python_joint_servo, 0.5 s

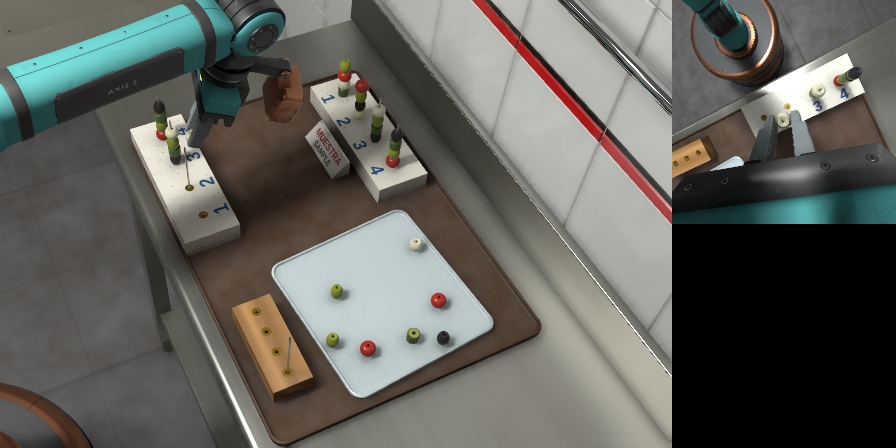R joints 7 2 89 9 108 24, 605 -33 165, -32 18 -93, 50 87 0, 19. Camera 109 -810 1132, 44 42 -79, 74 -67 5
arm.servo_j([0.119, 0.036, 1.555, 0.151, 1.889, 0.425])
arm.gripper.move(0.019)

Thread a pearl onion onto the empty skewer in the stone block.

arm.servo_j([0.112, 0.014, 1.598, 0.153, 1.868, 0.430])
arm.gripper.move(0.018)
